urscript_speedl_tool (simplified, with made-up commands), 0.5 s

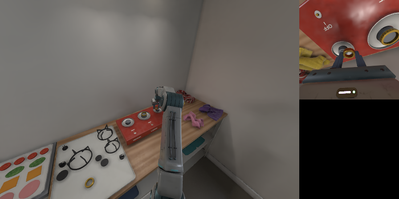R 66 578 816, -9 94 32, -97 -1 -25, 37. Base. Camera 711, 0 51 86, 100 0 0

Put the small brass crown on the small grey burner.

speedl(in_tool([-0.035, -0.044, 0.032, 0.00, 0.00, 0.00]), a=5)
rq_move(205)
set_base([0.000, 0.000, 0.000])
